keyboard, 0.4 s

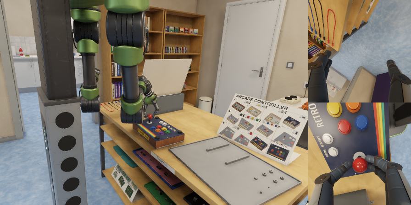R -10 461 1196, -1 100 -1, -91 -1 -41, 30, tips 0 -25 144, 12 22 146, -12 24 146. L -484 425 1406, -17 83 53, -50 39 -78, 126, tips 0 75 145, 12 -74 147, -12 -74 147. Base. Camera 1366, 1 29 96, 100 -4 0

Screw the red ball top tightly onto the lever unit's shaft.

R> f1 q23 x18 thumb 0 12 -4 index 0 -9 -3 middle 0 -10 -3
